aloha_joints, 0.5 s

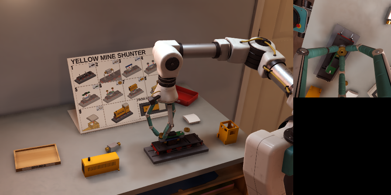R joints 108 18 -92 91 -80 92 -96, 496 58 95, 0 0 -100, 98 -19 0, 20, tips 0 -17 199, 14 8 199, -14 8 199. Torso joints 264. Camera -419 768 878, 72 -50 -48, -54 -84 5
[1.877, 0.311, -1.599, 1.590, -1.390, 1.602, -1.671, 0.11, 0.000, -0.017, 0.199, 0.014, 0.008, 0.199, -0.014, 0.008, 0.199, 0.264]

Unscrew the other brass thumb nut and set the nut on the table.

[1.846, 0.313, -1.549, 1.591, -1.420, 1.639, -2.823, 0.03, 0.000, -0.007, 0.196, 0.001, -0.001, 0.195, -0.001, 0.002, 0.195, 0.264]
